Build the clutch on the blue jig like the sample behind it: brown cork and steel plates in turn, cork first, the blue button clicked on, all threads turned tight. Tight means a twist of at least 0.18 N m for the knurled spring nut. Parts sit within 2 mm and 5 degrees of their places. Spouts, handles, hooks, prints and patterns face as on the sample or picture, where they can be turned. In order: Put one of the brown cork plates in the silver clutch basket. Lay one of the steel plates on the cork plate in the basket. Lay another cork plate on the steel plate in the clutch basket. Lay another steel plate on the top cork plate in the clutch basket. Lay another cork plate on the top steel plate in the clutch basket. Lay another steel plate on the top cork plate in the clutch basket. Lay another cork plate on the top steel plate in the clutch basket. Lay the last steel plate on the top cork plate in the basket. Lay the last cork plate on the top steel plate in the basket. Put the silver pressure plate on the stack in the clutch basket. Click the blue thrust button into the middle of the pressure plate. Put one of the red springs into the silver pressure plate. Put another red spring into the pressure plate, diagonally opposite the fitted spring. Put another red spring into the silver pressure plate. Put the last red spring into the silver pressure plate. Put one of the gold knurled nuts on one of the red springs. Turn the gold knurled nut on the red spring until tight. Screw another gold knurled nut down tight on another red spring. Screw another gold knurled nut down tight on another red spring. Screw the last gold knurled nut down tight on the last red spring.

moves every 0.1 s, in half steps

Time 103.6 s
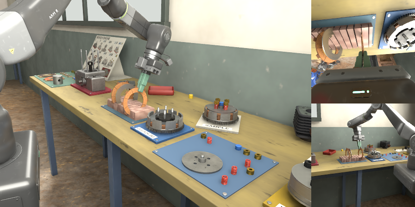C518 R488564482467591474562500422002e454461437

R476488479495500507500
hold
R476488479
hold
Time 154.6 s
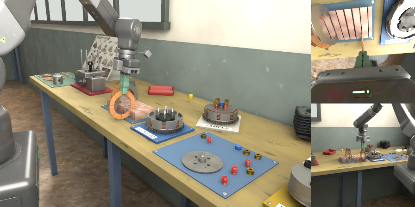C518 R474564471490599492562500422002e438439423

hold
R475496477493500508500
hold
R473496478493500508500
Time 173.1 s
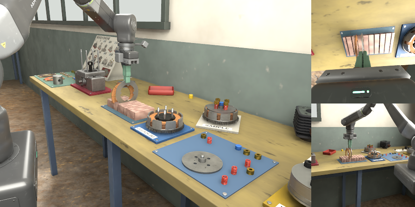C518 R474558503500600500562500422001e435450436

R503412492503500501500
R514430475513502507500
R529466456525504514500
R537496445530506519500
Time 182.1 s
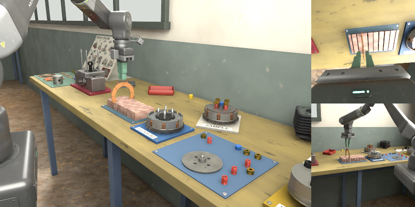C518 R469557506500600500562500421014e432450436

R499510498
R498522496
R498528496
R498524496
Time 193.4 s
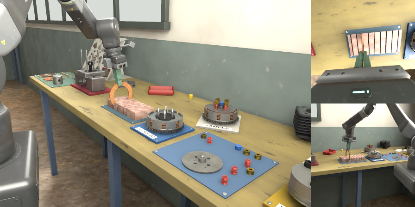C518 R466563504513598512562501421002e426445433

hold
hold
R476500479494500505500
hold
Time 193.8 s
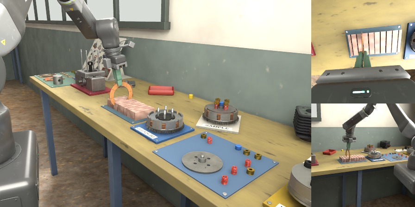C518 R466563504514598512562501421002e426444432

R476500479
R475500477493500504500
hold
hold
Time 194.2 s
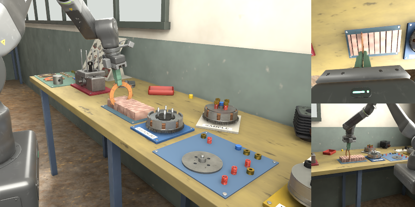C518 R465563503515598512562501421002e426444432

R476500479494500505500
hold
R476500479
R476500479494500505500
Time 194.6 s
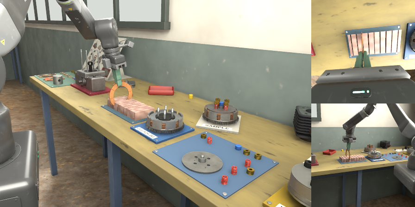C518 R465563503515598513562501421002e426444432

hold
R476500479
hold
hold
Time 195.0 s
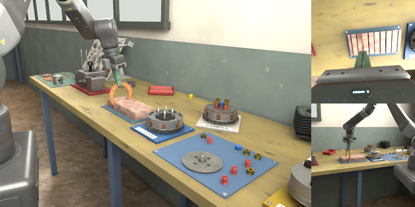C518 R465563503515598513562501421002e426444432

R476500479494500505500
R475500477
R475500477494500505500
hold
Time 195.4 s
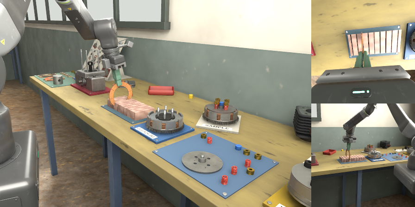C518 R465563503516598513562501421002e425444432

R475500477494500505500
hold
R475500477494500505500
hold
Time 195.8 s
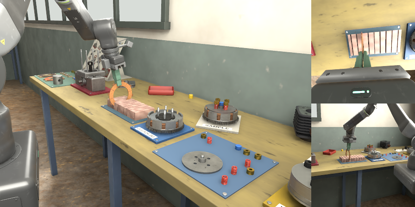C518 R465563503516598514562501421002e425444432

R475500477494500505500
hold
hold
R475500477493500504500
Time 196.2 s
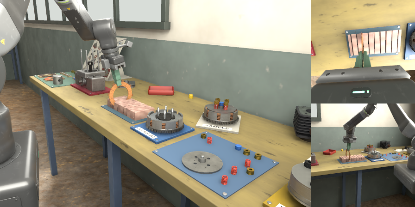C518 R465563503517598514562501422002e425443432

hold
hold
R475500477494500505500
hold
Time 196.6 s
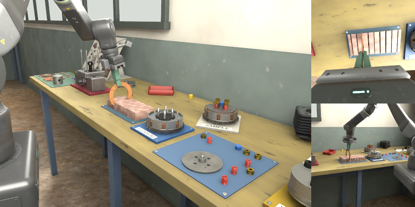C518 R465563503517597515562501422002e425443431

R475500477494500505500
hold
hold
R475500477494500505500
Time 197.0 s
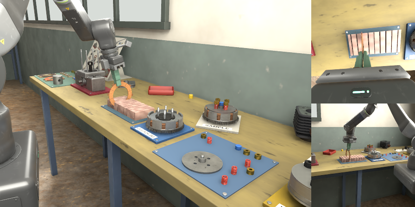C518 R465563503518597515562501422002e425443431

hold
hold
R476500479494500505500
R475500477
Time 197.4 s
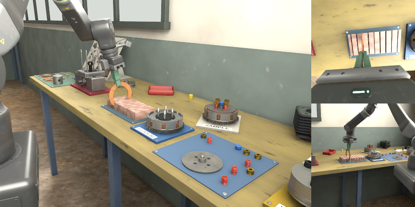C518 R464563503518597516562501422002e424443431

R475500477493500504500
hold
R475500477494500505500
hold
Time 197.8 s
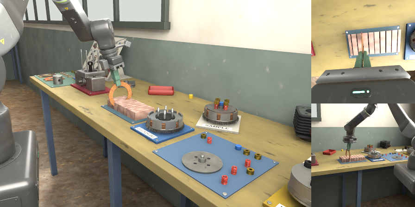C518 R464563503519597516562501422002e424443431

R475502477494500505500
hold
R475502477494500505500
hold
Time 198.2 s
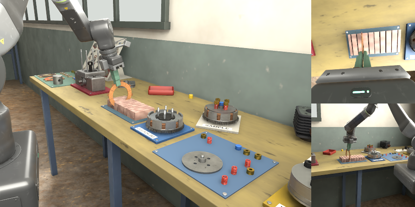C518 R464563502519597516562501422002e424443431

R475502477494500505500
hold
R475502477494500505500
hold
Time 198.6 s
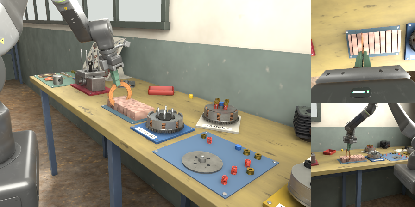C518 R464563502520596517562501422002e424442431

R475502477493500504500
hold
hold
R475502477494500505500
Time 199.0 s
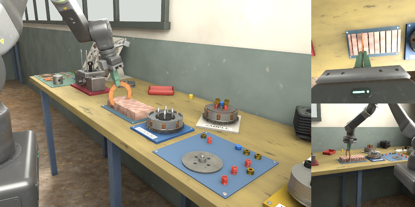C518 R464563502521596517562501422002e424442431

hold
R476502479494500505500
hold
hold
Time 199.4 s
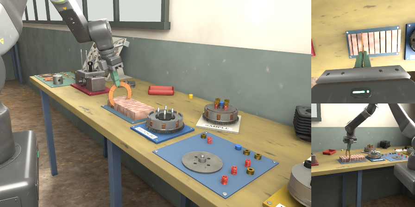C518 R464563502521596518562501422002e423442431

R476502479494500505500
R475502477
hold
R475502477493500504500
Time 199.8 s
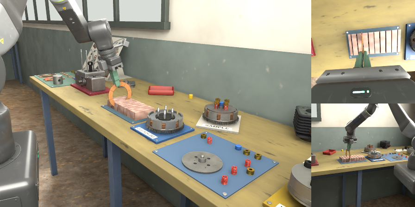C518 R464563502522596518562501422002e423442430

hold
R475502477496500504500
hold
hold
